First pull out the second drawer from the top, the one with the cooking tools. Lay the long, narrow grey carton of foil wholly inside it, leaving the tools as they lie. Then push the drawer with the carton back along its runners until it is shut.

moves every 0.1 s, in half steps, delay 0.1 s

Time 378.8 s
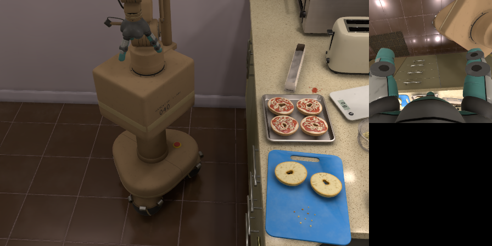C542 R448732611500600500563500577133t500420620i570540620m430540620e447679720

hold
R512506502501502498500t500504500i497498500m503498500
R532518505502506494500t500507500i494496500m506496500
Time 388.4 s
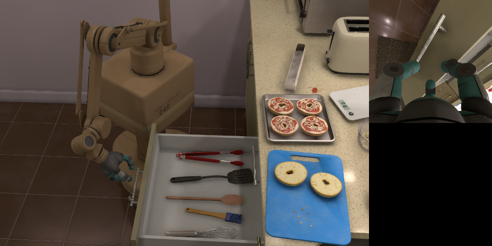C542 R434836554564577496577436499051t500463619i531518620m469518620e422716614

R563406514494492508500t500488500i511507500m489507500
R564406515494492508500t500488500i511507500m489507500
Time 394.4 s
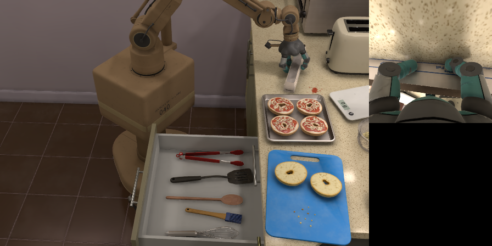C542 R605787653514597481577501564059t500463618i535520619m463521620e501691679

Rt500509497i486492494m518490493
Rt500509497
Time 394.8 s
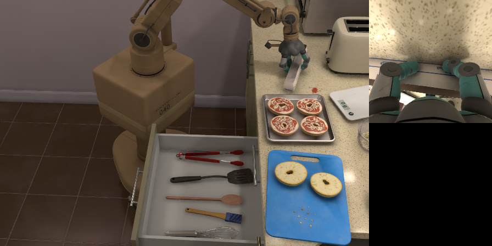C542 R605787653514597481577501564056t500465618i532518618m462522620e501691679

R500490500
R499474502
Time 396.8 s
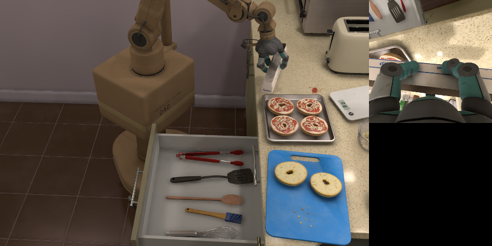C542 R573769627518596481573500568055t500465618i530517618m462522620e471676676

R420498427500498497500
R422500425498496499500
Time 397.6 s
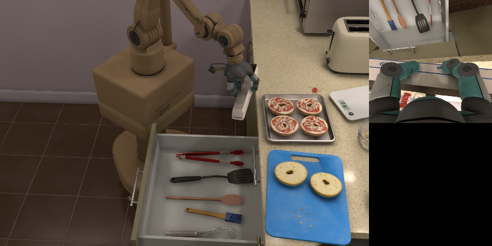C542 R542774592523596482570497571055t500465618i530517618m462522620e464676670

R453542414498498499500
R460548415498498496500
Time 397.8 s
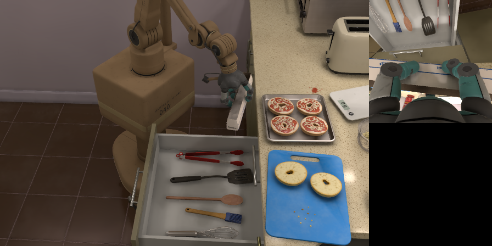C542 R536778583524595482569496572055t500465618i530517618m462522620e466678664

R466556414498496496500
R472560416
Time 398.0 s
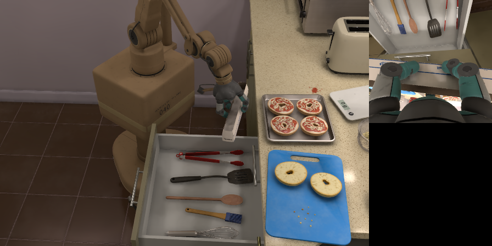C542 R532784574526595482568495573055t500465618i530517618m462522620e468681656

R481564418498498499500
R487568420498496499500
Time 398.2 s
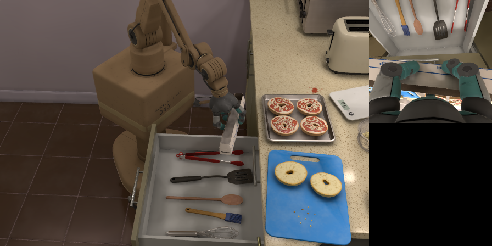C542 R530791565527595482567495574055t500465618i530517618m462522620e471685647

R491572424
R496574425500498497500
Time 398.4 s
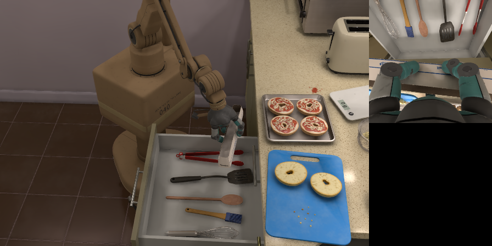C542 R529799556527595482566495575055t500465618i530517618m462522620e473691639

R502576427500496497500
R505576430
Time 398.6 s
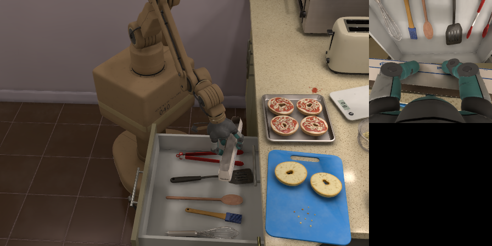C542 R529808548529594482565494576055t500465618i530517618m462522620e476699630

R508574435500498497500
R506568441500498497500
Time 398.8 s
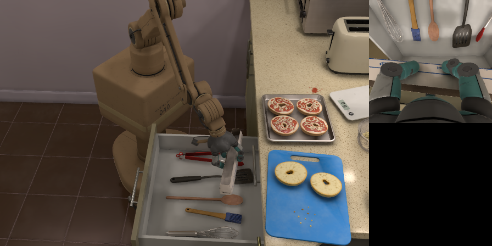C542 R530816540529594483564494576055t500465618i530517618m462522620e478707623

R503554454498498499500
R505536468498498499500
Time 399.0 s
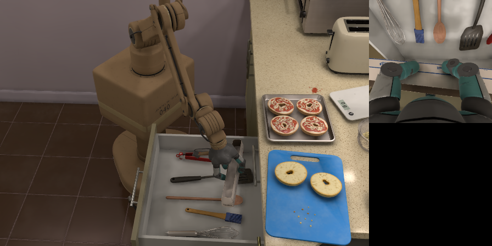C542 R530822535530594483564493577055t500465618i530517618m462522620e479711620

R502516484
hold
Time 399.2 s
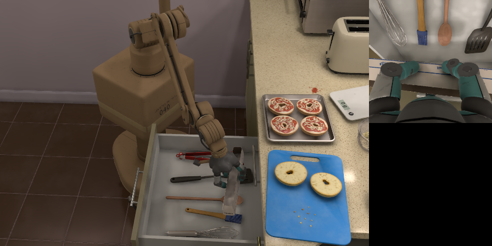C542 R531827531531594483563493578055t500465618i530517618m462522620e479716616

hold
hold
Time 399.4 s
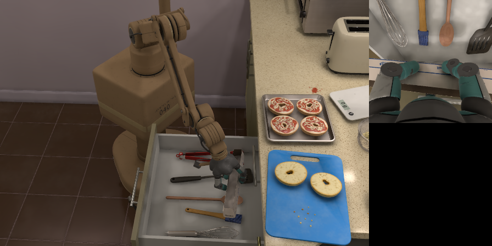C542 R531827531531594483563493578055t500465618i530517618m462522620e479716616

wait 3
R499496502
hold
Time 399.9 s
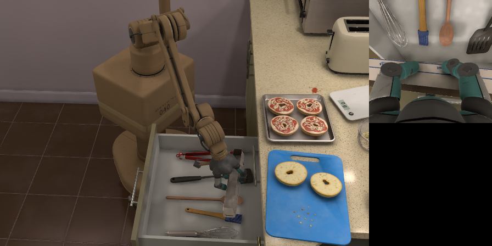C542 R531827531531594483563493578055t500465618i530517618m462522620e479716616

hold
hold
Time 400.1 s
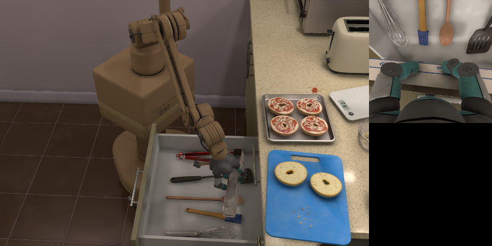C542 R531827531531594483563493577055t500465618i530517618m462522620e479716616

R500502500
R500512500e500514500
R500522500e499524502
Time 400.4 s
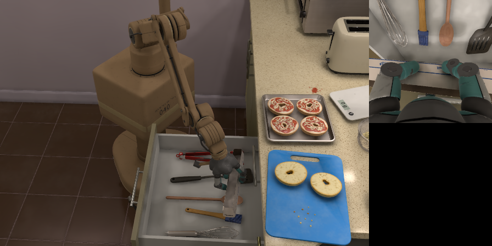C542 R531828531531594483563493577055t500465618i530517618m462522620e480717616

R500522500e499524502
Re499512502
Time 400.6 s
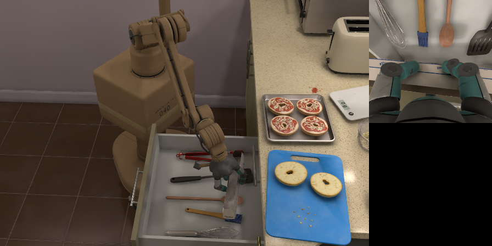C542 R531830531531594483563493577055t500465618i530517618m462522620e480719616

hold
hold
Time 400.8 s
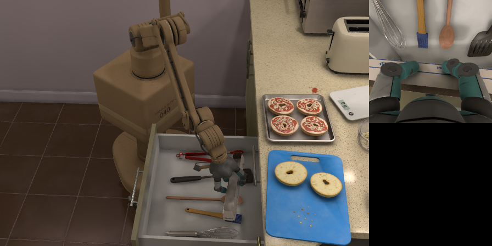C542 R531832531531594483563493577055t500465618i530517618m462522620e479721617

R499498502
hold
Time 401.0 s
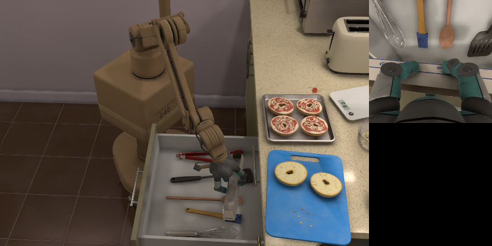C542 R531832531531594483563493577055t500465618i530517618m462522620e479721616

R500500500
R511514496499500494500
R522530492499500492500
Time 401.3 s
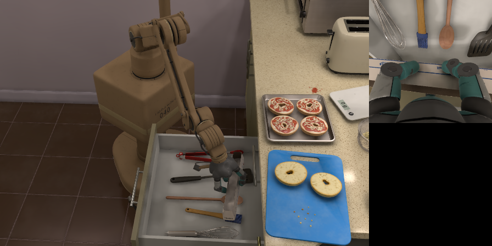C542 R531832531531593483563493577055t500465618i530517618m462522620e480722616

R533544488499500489500
R541552484498500486500
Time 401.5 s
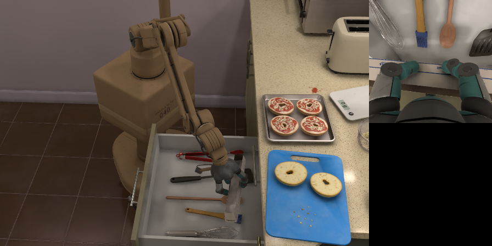C542 R534836530534592483563491578055t500465618i530517618m462522620e481727614

R542556482498500486500
R539554483500500487500
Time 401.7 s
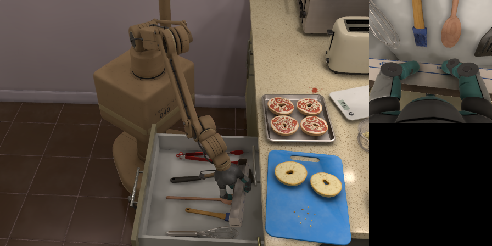C542 R537841528538591482562489578055t500465618i530517618m462522620e482730612

R531548484499500492500
R524542486
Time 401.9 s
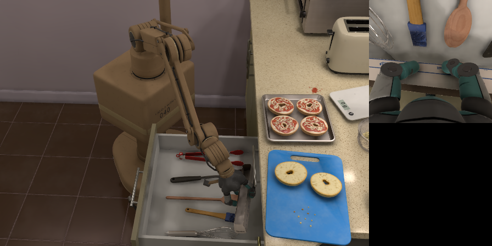C542 R543849526543589482561486578055t500465618i530517618m462522620e485740609

R520536488
R517532488
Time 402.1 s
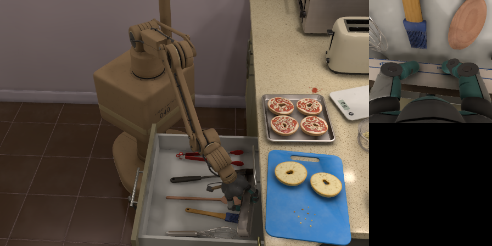C542 R545853524544588482561485578055t500465618i530517618m462522620e486745608

R513526490500500503500
R512520494499500507500
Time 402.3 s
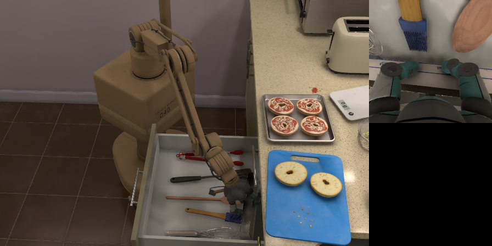C542 R547856523544588482561485578055t500465618i530517618m462522620e486747608

R514516496501500508500
R515516497501500508500
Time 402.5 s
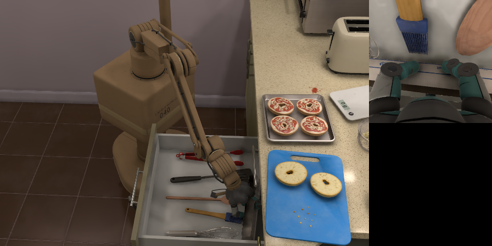C542 R549859522541590482562487578055t500465618i530517618m462522620e488752607

R514516496500500510500
R512516497499500507500m519489492
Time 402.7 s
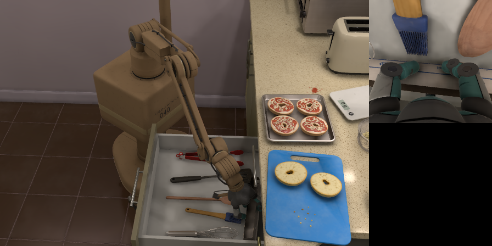C542 R550861522537591483562489578055t500465618i530517618m462522620e490755608

R507510498499500504500t500503498i495497497m515492494
R503502500t500495501i503502500m506497498
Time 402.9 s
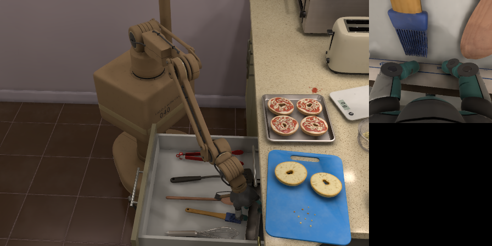C542 R551863521535592483562491578055t500465618i530517618m462522620e491757608

Rt500490501i508505501m499500499
R500498500500500500500t500489502i510506502
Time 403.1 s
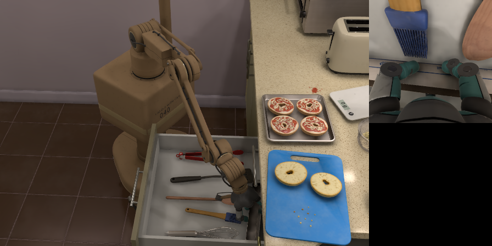C542 R552863521535592482562491578057t500463618i531518618m462522620e491757608

Rt500490502i510506502m499501500
Rt500495501i508504501m499501500
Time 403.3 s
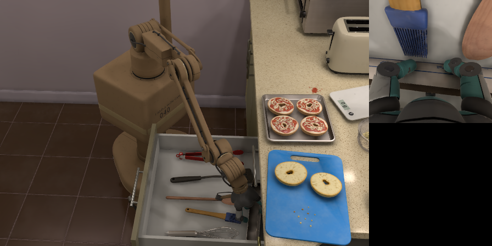C542 R552863521534592483562491578067t500456619i537521619m461523620e491757608

R499498502t500499500
Ri506503501
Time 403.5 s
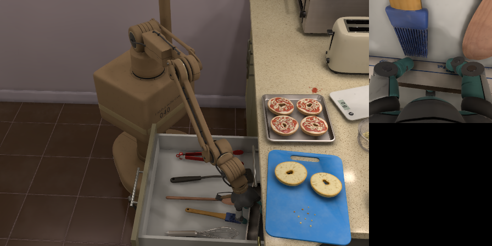C542 R552863521534592483562491578071t500453620i539522619m460523620e491757608

hold
Rt500501500m501500500
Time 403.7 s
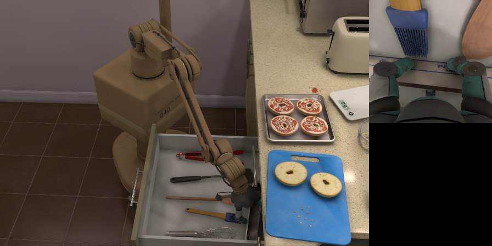C542 R552863521535592483562491578071t500454620i540523619m460523620e491757608

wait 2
R500492500500500484500
R497484500498500470500i503502501
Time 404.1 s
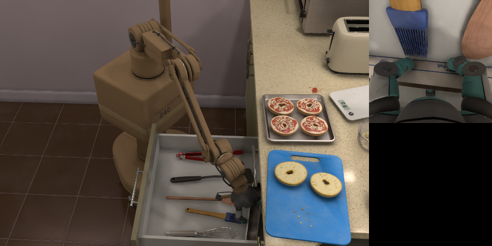C542 R552863521536592483562490578071t500454620i540523619m460523620e491757608

R486476502496500466500i500500501
R476470504496500469500i497498500
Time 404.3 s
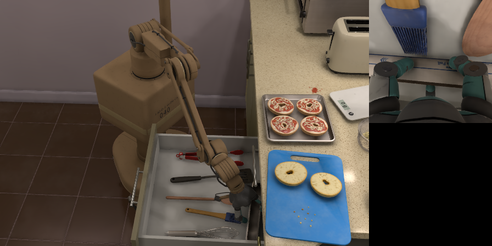C542 R551860521549585482560482578073t500454620i543525620m460523620e487753607

R467462510499500479500
R458456515500500487500
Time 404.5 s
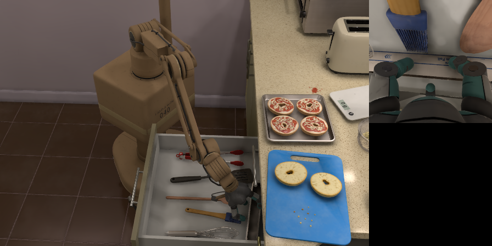C542 R547856522556580481559477578072t500454620i541524620m460523620e484749606

R444446519i498499499
R430438521501500498500t500502500i498499500m502499500
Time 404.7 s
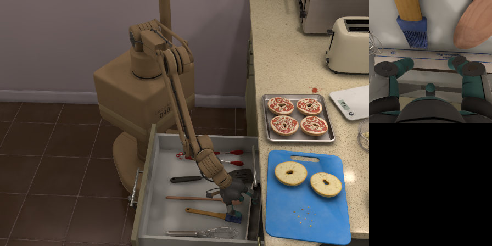C542 R543852524558579481558476578071t500454620i540523620m460523620e482746606

R413440523508504496500t500506500i495497500m505497500
R405450524513510493500t500509500i492496500m508495500
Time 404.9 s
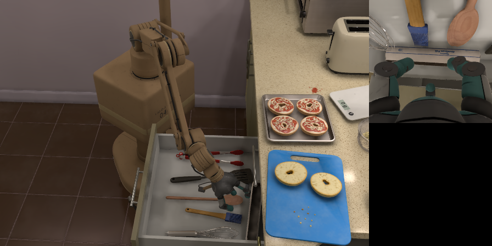C542 R532844527559579482559474577068t500456620i539522620m462522620e475734608

R399458524519516492500t500511500i490494500m510494500
R396464525523518490500t500512500i489494500m511494500
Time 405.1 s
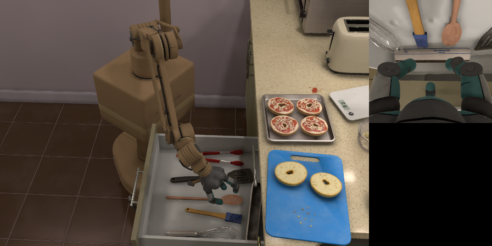C542 R522839529560578483562467571057t500462620i534520620m466519620e469728609

R393468522524518489500t500512500i489494500m511494500
R392472524524518489500t500512499i489493499m511493499
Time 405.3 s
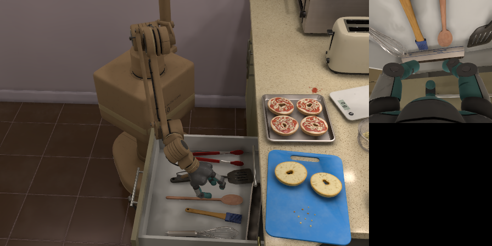C542 R510836532563577486565459564043t500469620i529517620m472516620e463724609

R390472525523518490500t500512500i488493501m512493502
R390474525525518491500t500506500i490494503
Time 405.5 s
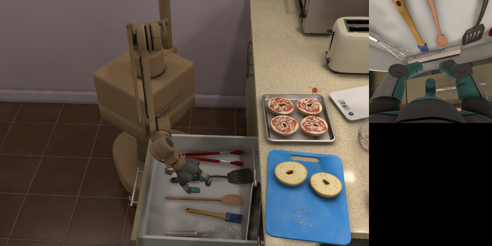C542 R498833535565575488568451555030t500476620i523513621m477513621e456720610

R390480525526520490500t500505500i494497500m506496501
R390486525524520489500t500503500i494497500m506497500
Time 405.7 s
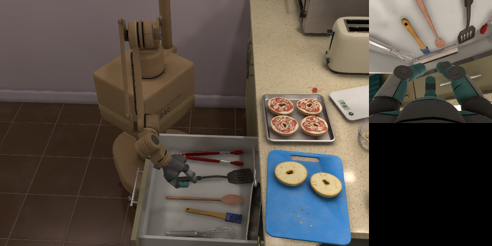C542 R490831537566574490569446548024t500479620i520512624m481511623e452719611

R391488528524518489500t500504498i492496496m507496497
R388492529526518490500t500502500i498499501m502499500
